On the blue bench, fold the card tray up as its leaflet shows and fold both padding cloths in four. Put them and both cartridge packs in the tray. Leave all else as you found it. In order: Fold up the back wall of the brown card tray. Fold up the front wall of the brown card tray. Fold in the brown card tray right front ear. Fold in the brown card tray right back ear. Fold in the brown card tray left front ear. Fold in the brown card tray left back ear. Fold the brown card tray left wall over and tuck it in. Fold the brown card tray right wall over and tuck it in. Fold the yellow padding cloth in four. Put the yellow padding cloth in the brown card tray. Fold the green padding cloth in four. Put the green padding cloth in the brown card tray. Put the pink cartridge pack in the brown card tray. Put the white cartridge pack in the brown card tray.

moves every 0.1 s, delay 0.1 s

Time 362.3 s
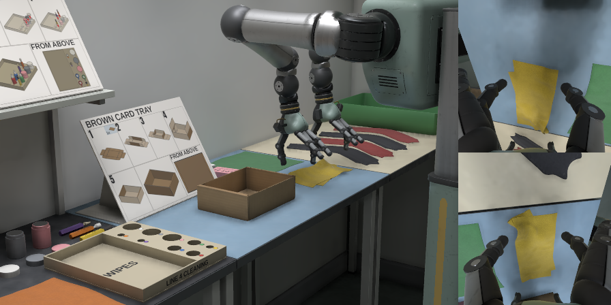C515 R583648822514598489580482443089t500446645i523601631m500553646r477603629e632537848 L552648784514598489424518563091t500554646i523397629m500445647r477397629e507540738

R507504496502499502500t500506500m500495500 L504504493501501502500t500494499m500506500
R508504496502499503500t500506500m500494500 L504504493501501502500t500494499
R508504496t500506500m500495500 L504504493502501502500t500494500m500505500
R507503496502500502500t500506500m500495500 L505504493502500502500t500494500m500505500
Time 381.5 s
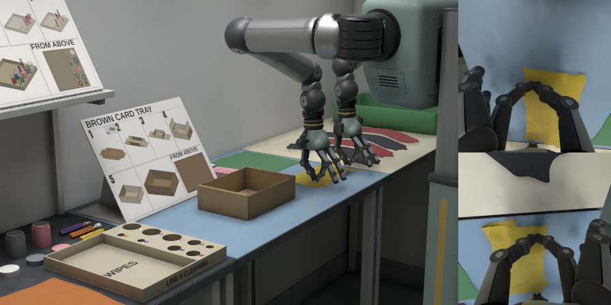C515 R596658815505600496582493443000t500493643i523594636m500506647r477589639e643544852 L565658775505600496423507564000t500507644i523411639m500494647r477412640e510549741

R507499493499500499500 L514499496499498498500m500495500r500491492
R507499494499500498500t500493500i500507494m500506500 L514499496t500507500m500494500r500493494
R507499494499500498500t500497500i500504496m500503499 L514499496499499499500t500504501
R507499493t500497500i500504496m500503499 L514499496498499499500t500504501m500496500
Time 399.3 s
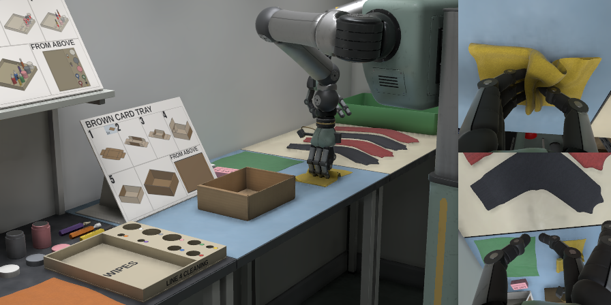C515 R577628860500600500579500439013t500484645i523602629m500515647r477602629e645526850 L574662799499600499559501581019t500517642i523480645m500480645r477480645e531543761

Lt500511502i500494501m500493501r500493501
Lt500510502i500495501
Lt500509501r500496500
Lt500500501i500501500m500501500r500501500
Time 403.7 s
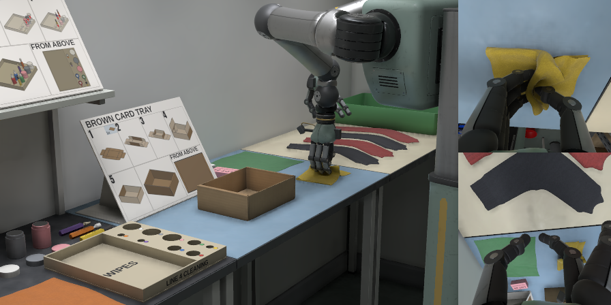C515 R577628860500600500579500439013t500484645i523602629m500515647r477602629e645526850 L574658799499600499559501581002t500508642i523493644m500488646r477492645e531540760

L500484498
L499484499
L500484499
L500484498
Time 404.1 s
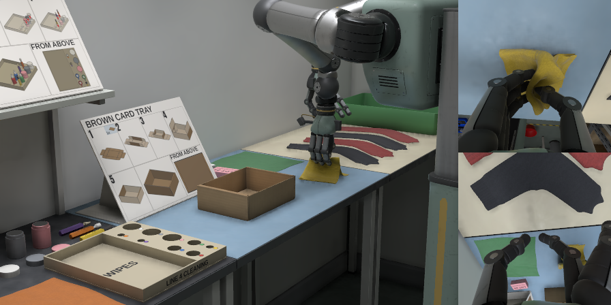C515 R577628860500600500579500439013t500484645i523602629m500515647r477602629e645526850 L574651799499600500559501581002t500508642i523493645m500488646r477492645e529535759

L500484498t500492497
L500484499
L500485499i500502499
L500485499r500503499
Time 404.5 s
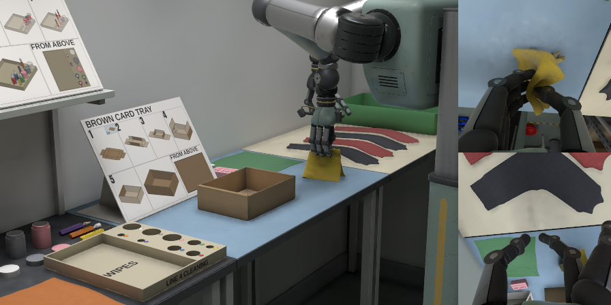C515 R577628860500600500579500439013t500484645i523602629m500515647r477602629e645526850 L574644799499600499559501581002t500507643i523493645m500488646r477492645e529531758

L500484499m500508497
L500484499
L500484498501500499500
L500484498e500488496
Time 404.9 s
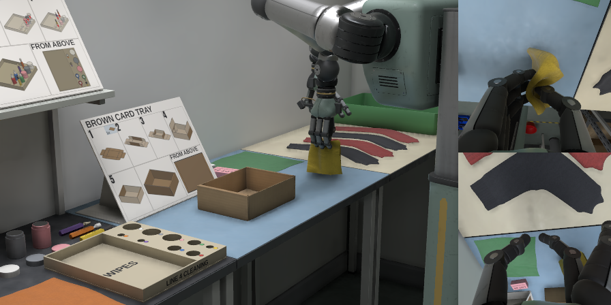C515 R577628860500600500579500439013t500484645i523602629m500515647r477602629e645526850 L574637799499600499559501581002t500507643i523493645m500487647r477493645e528526756

L500485498e501489497
L500491499
hold
hold
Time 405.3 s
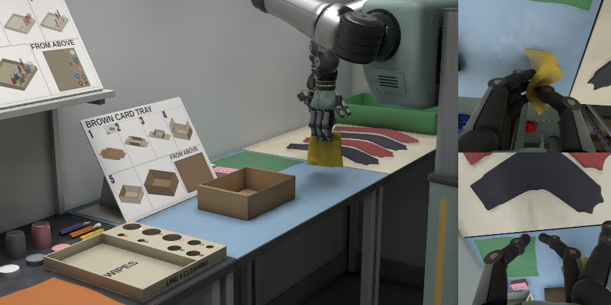C515 R577628859500600500579500439013t500484645i523602629m500515647r477602629e645526850 L574632799500600500559500581002t500507643i523493645m500487647r477493645e528522754

hold
hold
hold
hold
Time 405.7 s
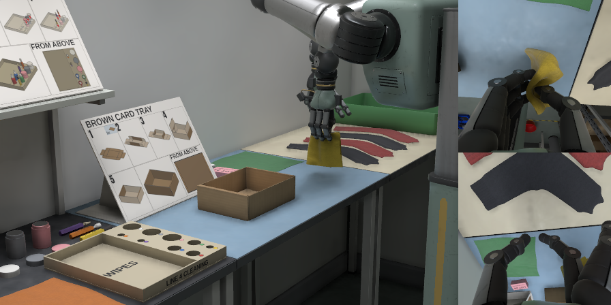C515 R577628860500600500579500439013t500484645i523602629m500515647r477602629e645526850 L574632799500600500559500581002t500507643i523493645m500487647r477493645e528522754

hold
hold
hold
hold
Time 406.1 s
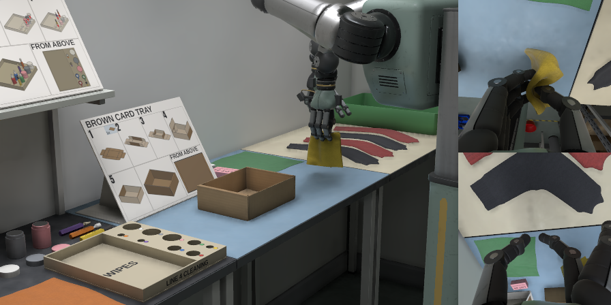C515 R577628860500600500579500439013t500484645i523602629m500515647r477602629e645526850 L574632799500600500559500581002t500507643i523493645m500487647r477493645e528522754

hold
hold
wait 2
Rt500494502i500497502m500506501r500497502
Rt500477506i500489509m500523505r500489509
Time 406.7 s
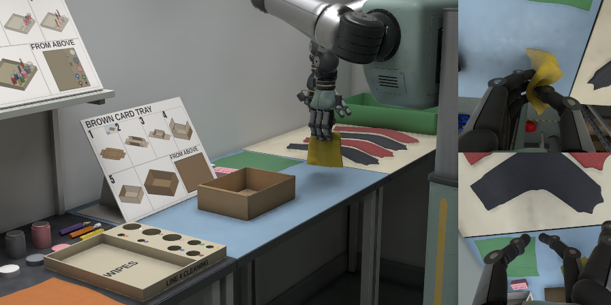C515 R577628860500600500579500439013t500484645i523602629m500515647r477602629e645526850 L574632799500600500559500581002t500507643i523493645m500487647r477493645e528522754

Rt500460505i500480514m500544504r500480514
Rt500448499i500476515m500547500r500476515
Rt500459495i500481510m500535495r500481510
Rt500473493m500522494
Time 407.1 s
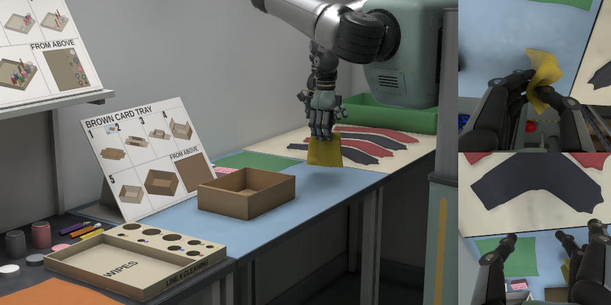C515 R577628860500600500579500439084t500451652i523585642m500552652r477585642e645526850 L574632799500600500559500581002t500507643i523493645m500487647r477493645e528522754

hold
hold
Rt500497499 L497499498500493500500
L494498498500486500500
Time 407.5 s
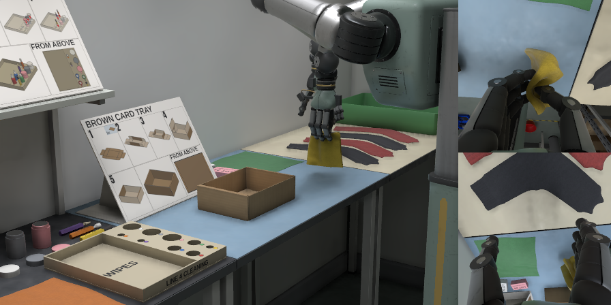C515 R577628860500600500579500439126t500426646i523575646m500574647r477575646e645526850 L574632799500600500559500581002t500507643i523493645m500487647r477493645e528522754

L493498498500484500500
L493497498500484500500
L493497499500485500500
L493498499500485501500
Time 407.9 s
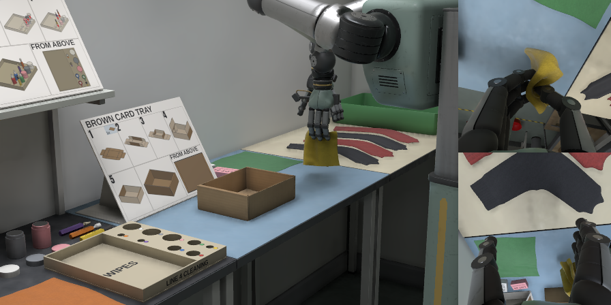C515 R577628860500600500579500439126t500424645i523575646m500574646r477575646e645526850 L571631798500600500539500592002t500507643i523493645m500488647r477493644e525523753

L493498498500484501500
L493498498501484500500
L493498498501485500500
L493498498500485500500
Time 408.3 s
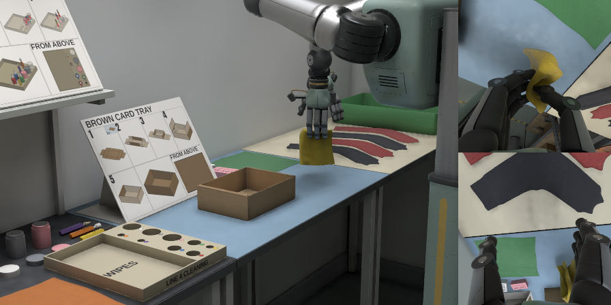C515 R577628860500600500579500439126t500424645i523575646m500574646r477575646e645526850 L568631798500600500516500599002t500507643i523494645m500488647r477493644e522525751

L493498498500484500500
L493498498500484500500
L493498498500485500500
L493498498500485500500
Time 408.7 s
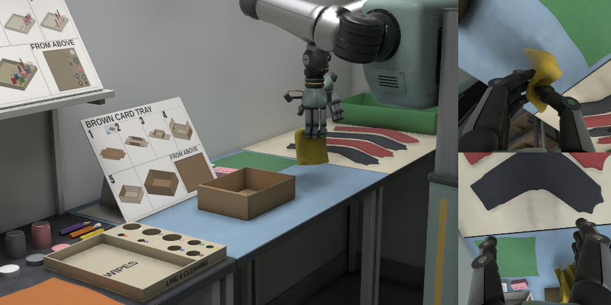C515 R577628860500600500579500439126t500424645i523575646m500574646r477575646e645526850 L565630798500600500492500600002t500507643i523494645m500488647r477493644e520526749

L493498498500485500500
L493498499500484501500
L493498499500485501500e497499497
L493498498500485500500
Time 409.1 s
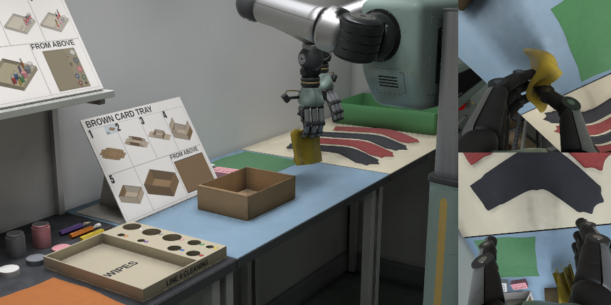C515 R577628860500600500579500439126t500424645i523575646m500574646r477575646e645526850 L562630798500600500469500595002t500507643i523494645m500488647r477494644e518527747

L493497498500484500500
L493498498500485500500
L493498499501484500500
L493498499501484500500
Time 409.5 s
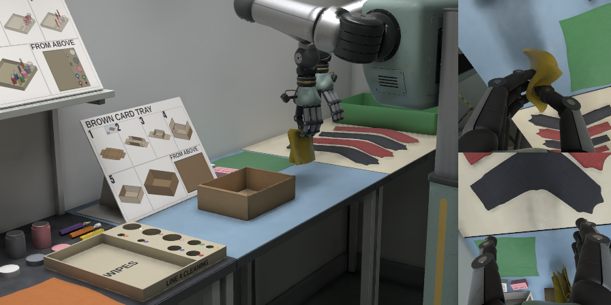C515 R577628860500600500579500439126t500424645i523575646m500574646r477575646e645526850 L558629798500600500448500585002t500507643i523494645m500487647r477494644e516528745

L493498498500485500500e499494497
L493498498500485500500e501490498
L493497498500485501500e500495498
L493498498500485501500e498501498
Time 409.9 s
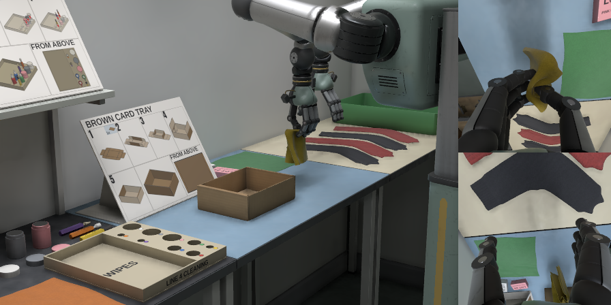C515 R577628860500600500579500439126t500424645i523575646m500574646r477575646e645526850 L555628798500600500429500570001t500507643i523494645m500487647r477494644e515526744

L496499499500491500500
L499499499
hold
hold
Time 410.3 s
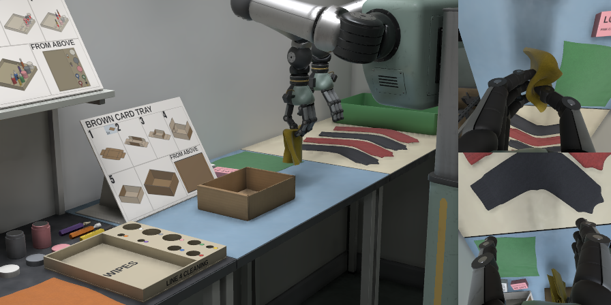C515 R577628860500600500579500439126t500424645i523575646m500574646r477575646e645526850 L553628798500600500420500560001t500507643i523494644m500487647r477494644e514526743

hold
hold
hold
hold
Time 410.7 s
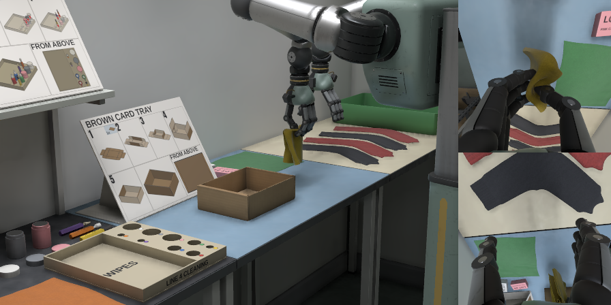C515 R577628860500600500579500439126t500424645i523575646m500574646r477575646e645526850 L553628798500600500420500560001t500507643i523494644m500487647r477494644e514526743

hold
hold
hold
hold
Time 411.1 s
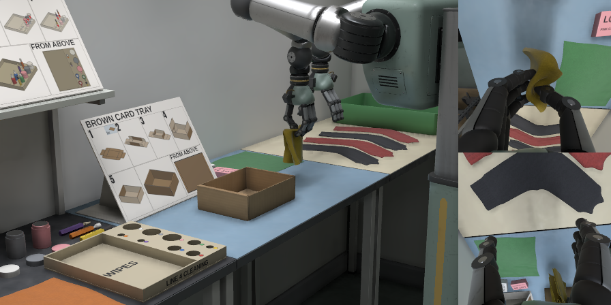C515 R577628860500600500579500439126t500424645i523575646m500574646r477575646e645526850 L553628798500600500420500560001t500507643i523494644m500487647r477494644e514526743

hold
hold
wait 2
L498499496500498500500
L491497485501493499500
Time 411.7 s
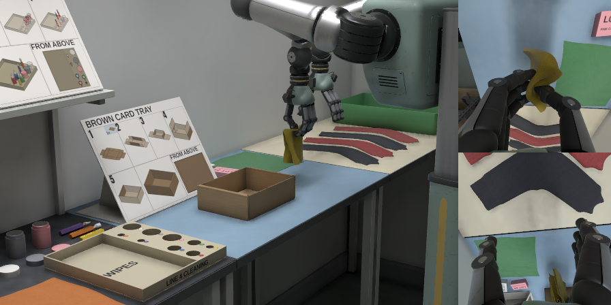C515 R577628860500600500579500439126t500424645i523575646m500574646r477575646e645526850 L553628798500600500420500560001t500507643i523494644m500487647r477494644e514526743

L484494473502487499500
L481493467502484498500
L481493466501484498500
L481494467501484498500
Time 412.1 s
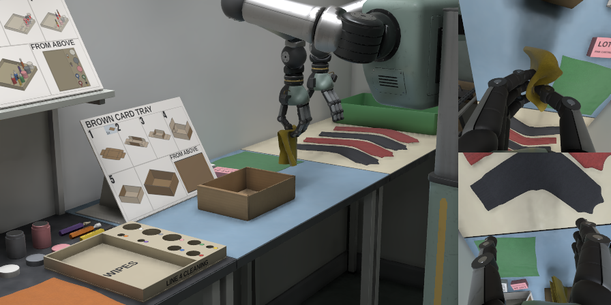C515 R577628860500600500579500439126t500424645i523575646m500574646r477575646e645526850 L548626789502600502411500546001t500507643i523494644m500487647r477494644e506526732

L481494468501484498500i500502500e483497461
L481494468501484499500e485497460
L482494468501485499500
L481496467501485498500
